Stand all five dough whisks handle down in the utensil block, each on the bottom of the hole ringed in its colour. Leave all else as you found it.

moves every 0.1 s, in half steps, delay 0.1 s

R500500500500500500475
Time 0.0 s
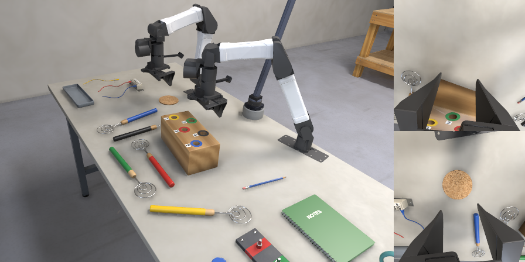C532 R469642585502600501567499425075 L523642517502600500567499425075

R492500491 L497496487501502502500
R480500475 L495490468502504506500
R460502455 L490482441505508512500
R445506436502502499500 L490470415504512517500
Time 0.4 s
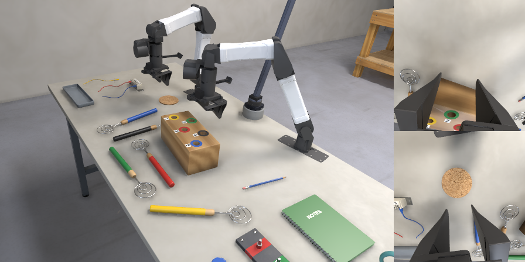C532 R467642583502600501567499425050 L523642513500600500565500424075

R435512424 L490462400505514522500
R433516415502502499500 L490462394506516523500
R434520410503502500500 L492468393505516525500
R435526408 L495472390503516526500
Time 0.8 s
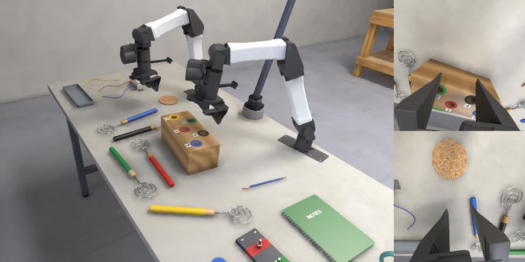C532 R455644568503600502566499425050 L520636494487599504557511419075

R436526410501502502500 L498474390503516526500
R436522413503502503500 L498472390502514527500
R441520416501502504500 L497474389501514530500
R451522424501502504500 L495476387500516531500
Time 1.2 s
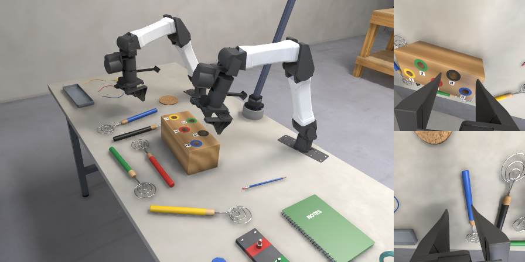C532 R442648550500600502565501424050 L519633472472596508547521414075

R462526435501502504500 L495476390500516531500
R470530444501502504500 L495476393498516533500
R482534463503502500500 L494486401499514530500
R493538479504502499500 L496498410498512525500
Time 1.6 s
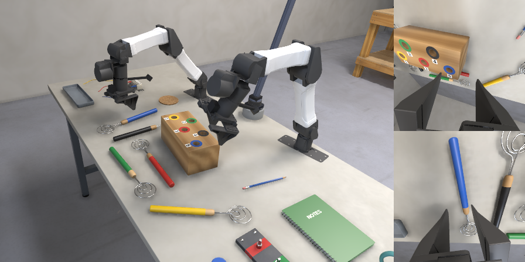C532 R434652538497600501563502423050 L519629451454588511533528410075

R502532493 L499504423498510520500
R503520497 L499504436498508517500
R503514500503500497500 L497502456497506513500
L495500475
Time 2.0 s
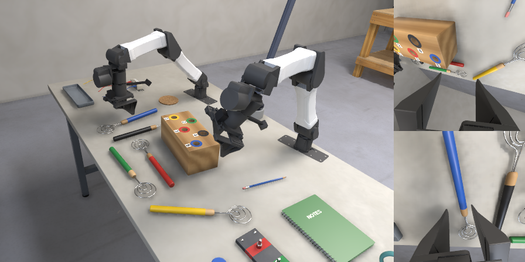C532 R434656537497600502563503422050 L520629438445582513524531408075

L495500488
L495500494500502503500
L495502497
hold
hold
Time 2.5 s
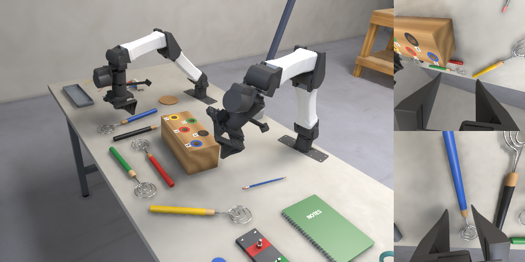C532 R434656537498600502563503422050 L520629436443581513522530407075

R502522496
R505538493
R506548495502502496500
R509548498502502496491
R507544499
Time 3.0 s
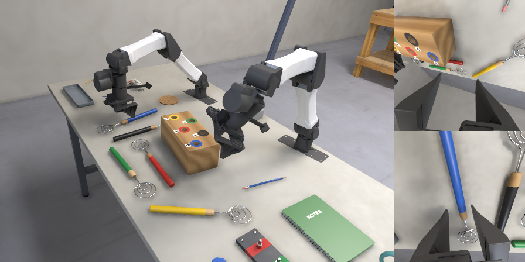C532 R434660536498600502563503422050 L520629436443581513522531407075

R507540502
R506534501
R504530499503500497500
R504524499
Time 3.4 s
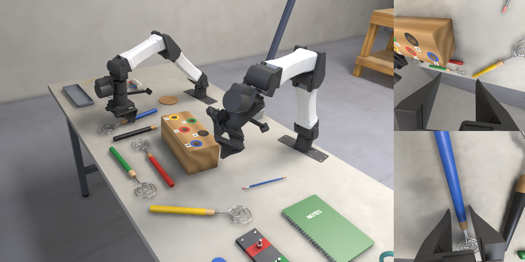C532 R435666536498600502562503422041 L520629436443581513522531407075

R504526499502500496460
hold
R503526500503500497500
R501526504
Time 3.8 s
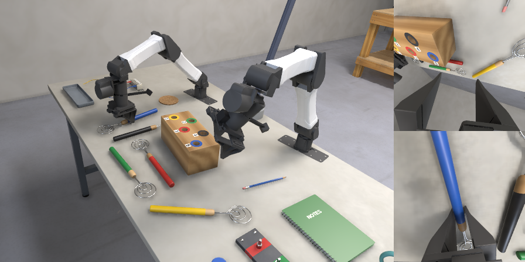C532 R435667535500600501563501422019 L520629436443581513522531407075

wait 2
R497504503504500502500
R496478495501500504500
R499444480496498511500
R503414459488496520500
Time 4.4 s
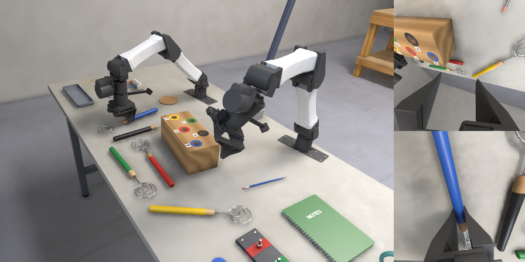C532 R436666535500600501563501422019 L520629436443581513522531407075

R514390442480494529500
R524378431477492535500
R532378429474492537500
R538386433472492536500
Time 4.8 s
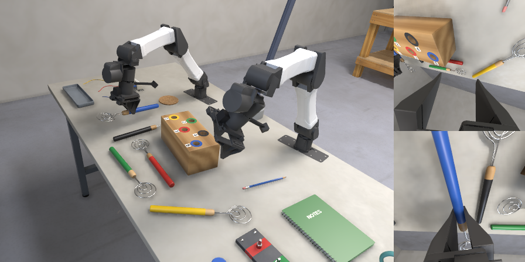C532 R440648524483598490566504425019 L520629436443581513522531407075

R542396437471494534500
R549402439473494533500
R551406442471494531500
R551408442470492530500
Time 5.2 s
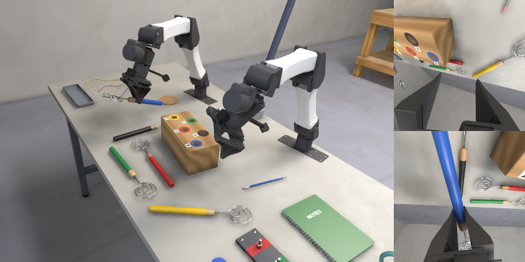C532 R448630512464589472569505428019 L520629436443581513522530407075

R551410442469494531500
R551412440466494531500
R555418434466494531500
R557422430466496531500
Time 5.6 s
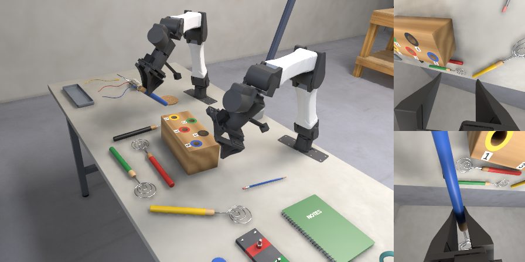C532 R457617502452576456571505430019 L520629436443581513522530407075

R561426426464496529500
R563430425464496529500
R566436425463498528500
R570440427462500526500
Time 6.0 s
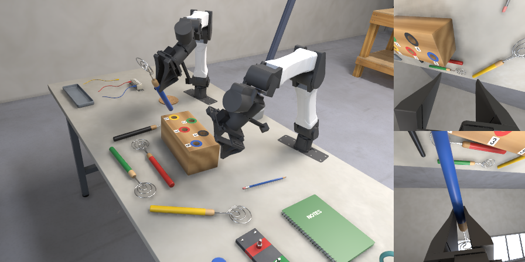C532 R470605485440553439573505432019 L520629436443581513522530407075

R574444426462500526500
R577450424461500525500
R579466422462502523500
R575486428467504519500
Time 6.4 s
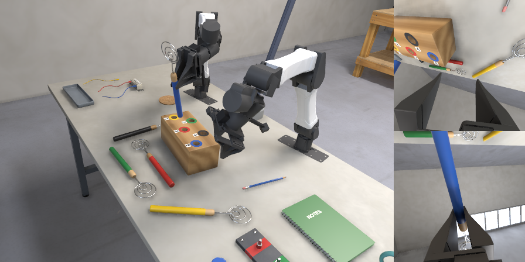C532 R485595471434525429573499432019 L520629436443581513522530407075

R570506437474504516500
R563518448480504514500
R552524462483502511500
R538526474486502509500
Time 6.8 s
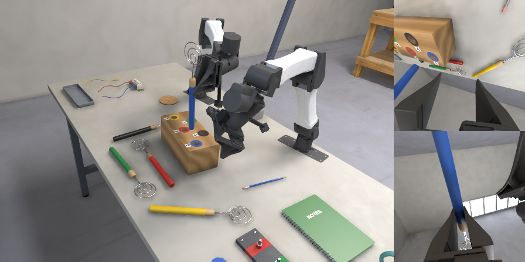C532 R498595460431507428572495431019 L520629436443581513522530407075

R524528485491502505500
R515528490
hold
R503512497
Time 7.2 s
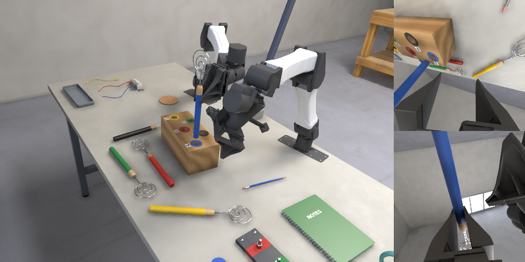C532 R502600458430501428572494430019 L520629436443581513522530407075

hold
hold
R503506497
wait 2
R503510497497500500500
R503516497494500499500
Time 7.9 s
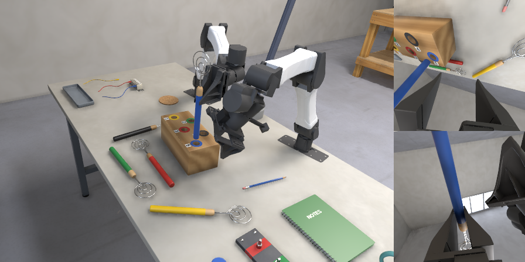C532 R502600458430501428572494430019 L520629436443581513522530407075

R504524499
R504526499
R503528497
R503528495
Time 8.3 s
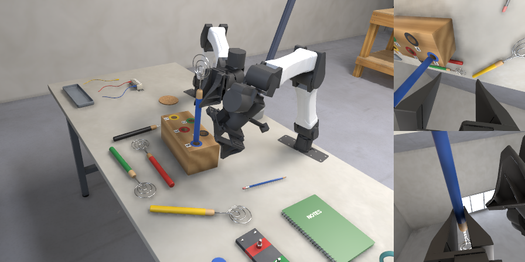C532 R502603458430500428572492431019 L520629436443581513522530407075

R503528495
R503528497
R503530500
R501528502
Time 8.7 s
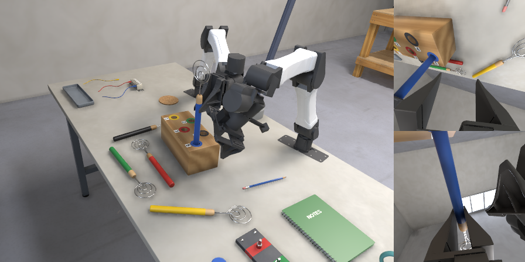C532 R502608457430500428572492431019 L520629436443581513522530407075

R503520500
hold
R502510499
hold
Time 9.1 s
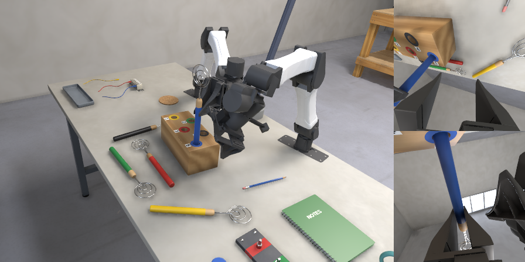C532 R502610458431500428572492431019 L520629436443581513522530407075

hold
R503530500
R501550502
R501560502
R500556500
R500552500
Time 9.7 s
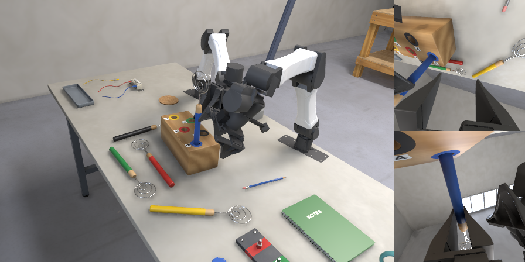C532 R502617458431500428572491431019 L520629436443581513522530407075

R503548500
R500542503
R500536503
R501532502
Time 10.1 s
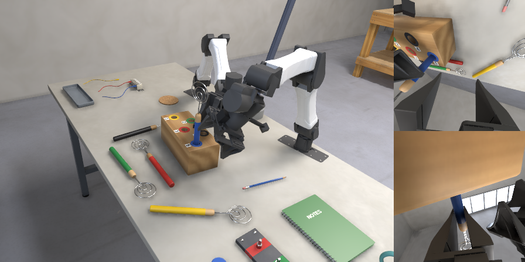C532 R502624458431500428572491431019 L520629436443581513522530407075

R501532502
hold
R500516503
hold
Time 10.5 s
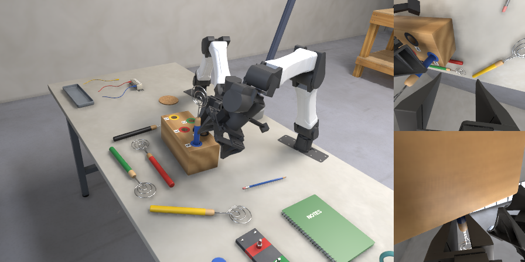C532 R502627458431499428572491431019 L520629436443581513522530407075

hold
R501518502503502500523
hold
hold
hold
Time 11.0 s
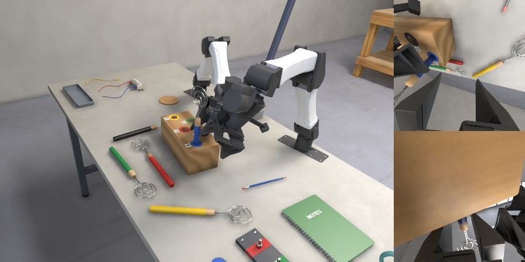C532 R502628458430499428571491430042 L520629436443581513522530407075

hold
hold
R517506514503500500500 L486514483496504501475
R530498530504498502500 L478524467490508503500
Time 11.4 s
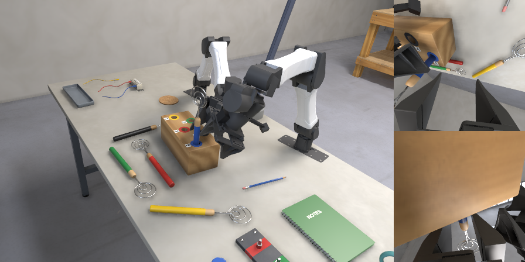C532 R502628458430499428571491430042 L520629436443581513522530407075

R529482538511488504500 L468538449481512502500
R515460537517480504500 L462548438477514501500
R500450531521476503500 L459558425473516502500
R490458526524474504508 L458564423474516503500
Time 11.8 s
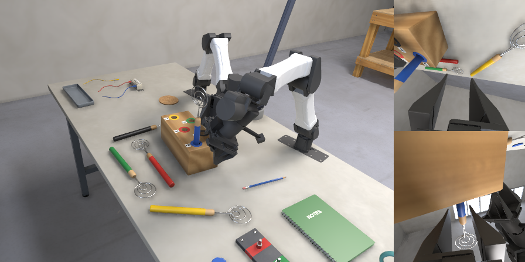C532 R506628463433503425575497433042 L516633430443582510517524404050

R478478523528476503500 L462564425476516502500
R473494524532476505500 L465562425476514502500
R473502527534474503500 L469558434477514501500
R474500529533474502500 L474554443482512500500
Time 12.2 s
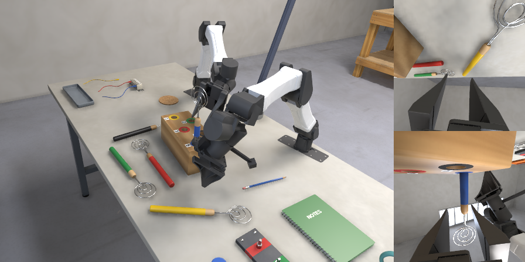C532 R504622467449517416586510450050 L508646415443582502505506400050

R472498528530474499500 L479548452483510498500
R471494524530476499500 L484542461486506499500
R466492518527474498500 L491528474490504500500
R463492515526474500500
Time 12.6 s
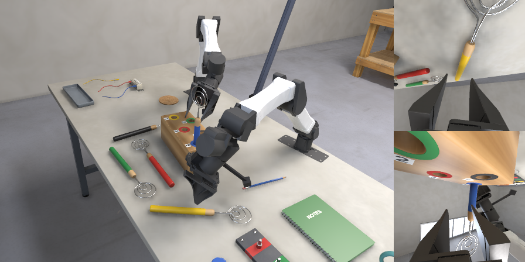C532 R498625472464537415593520469050 L504654407444582497498495400050

R455496511524474498500 L497510490
R450500502524472498500
R442510493524470498500 L501512494
R440528490526470497500
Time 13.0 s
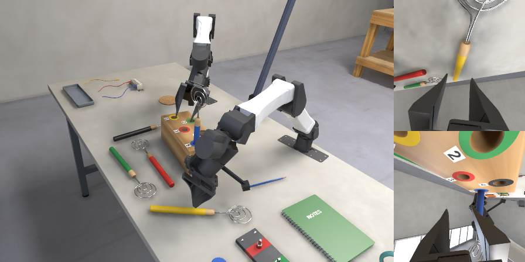C532 R491625474479552417597522490050 L503655406443582496497493400050

R436544485527470496500
R435552481527468496500
R438556476523466494500
R447560476521466493500
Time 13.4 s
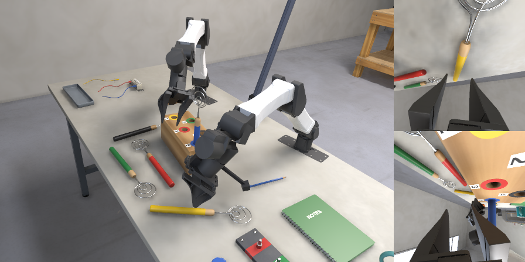C532 R479631471497565424597520514050 L503655406443582496497493400050

R458568477518468493500
R466578481516472492500
R476584486514476491500
R484582490512482493500
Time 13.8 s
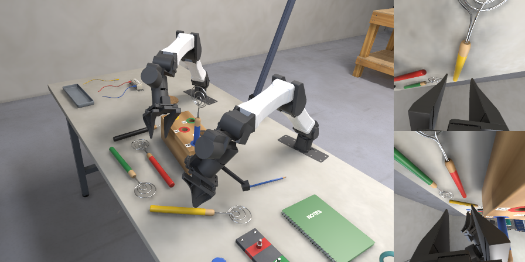C532 R471642466516573433592514537050 L503655406443582496497493400050

R492570496509488495500
R494554499505494496500
R496536501
hold
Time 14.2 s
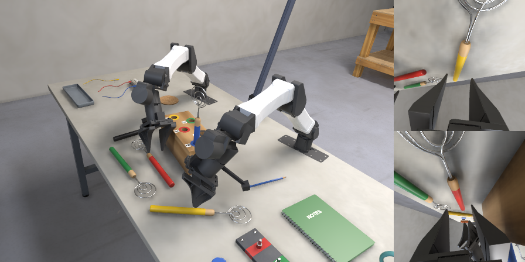C532 R469654465523576439589509545050 L503655406443582496497493400050

hold
R500520503
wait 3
R498534501
R497548500502500496500
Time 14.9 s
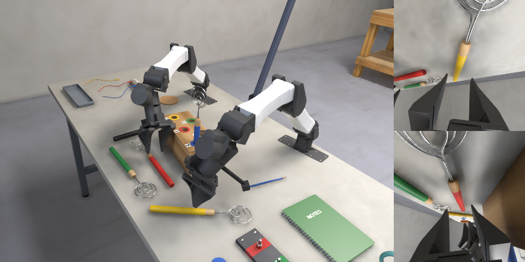C532 R468655464524575439589509545050 L503655406443582496497493400050

R497554500
R497548500502500496490
R496540501
R496538501
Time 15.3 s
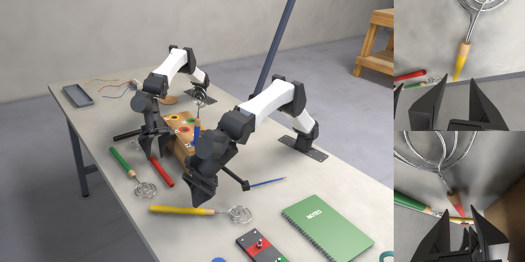C532 R468662464525575439589508546040 L503655406443582496497493400050

R497538503
R497538503
R498536504
R498532504
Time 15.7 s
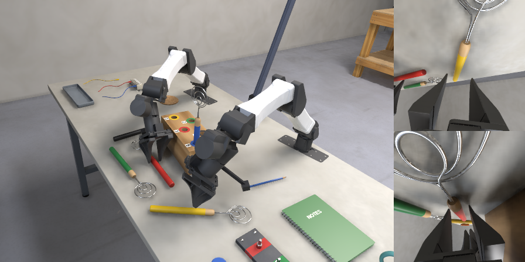C532 R468664464525575438589508546040 L503655406443582496497493400050

R497534505
R497534505504500499460
hold
hold
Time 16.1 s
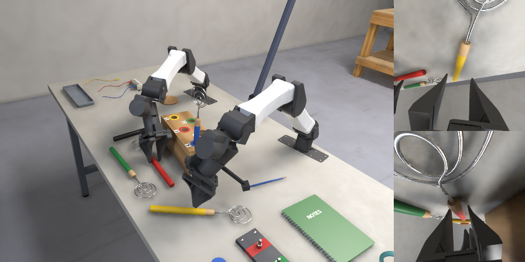C532 R468665464526574438588507546025 L503655406443582496497493400050

hold
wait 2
R495508504
R494482502501500504500
R488448505499498511500
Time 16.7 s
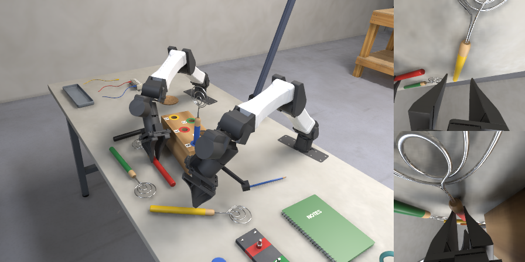C532 R468664464526575439588507546018 L503655406443582496497493400050

R484418506497494521500
R482390507494490531500
R484376506491488539500
R489372506492484543500
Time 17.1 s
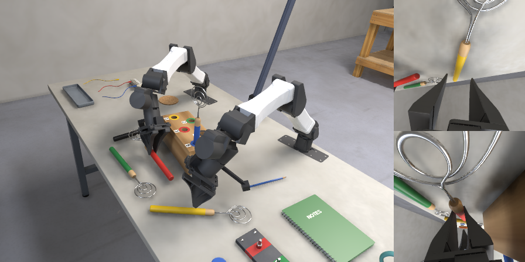C532 R466656467519580442585516550018 L503655406443582496497493400050

R495380509493482542500
R497392513497482541500
R501404520499484540500
R505406522501484538500
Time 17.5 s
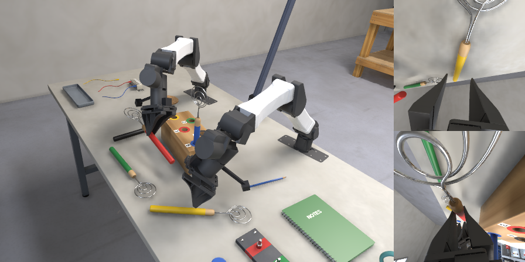C532 R464638470504583444572537559018 L503655406443582496497493400050

R509406524502482540500
R515406521503482539500
R519404520503482539500
R522402521502482537500
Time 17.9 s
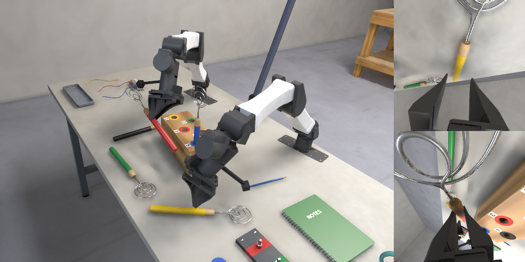C532 R466626474490585448554549569018 L503655406443582496497493400050

R525402524503482539500
R526406522503482539500
R528412521503480539500
R529422520505480537500
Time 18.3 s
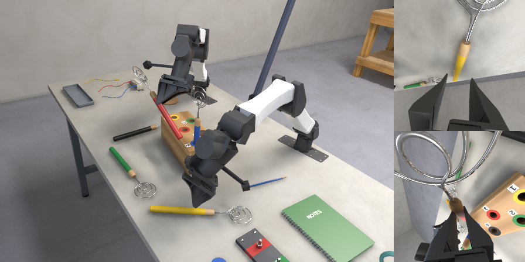C532 R471613478476584451532555577018 L503655406443582496497493400050

R531430519506482536500
R530444517511482535500
R529450513512482537500
R528452508512482537500
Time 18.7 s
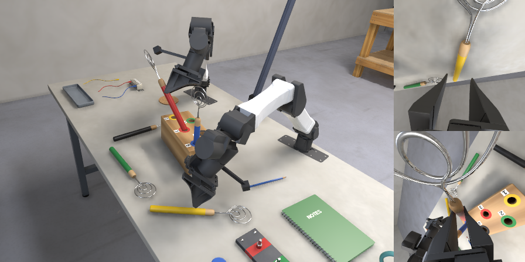C532 R477604480464581454509553585018 L503655406443582496497493400050

R527456504512484534500
R526462500512484534500
R526478494515484534500
R528494490519484533500
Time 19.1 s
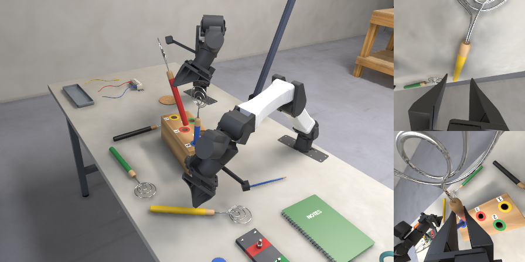C532 R482598481451575456488544589018 L503655406443582496497493400050

R530504489522484533500
R528510487524484532500
R525510490524486532500
R521510493521488529500
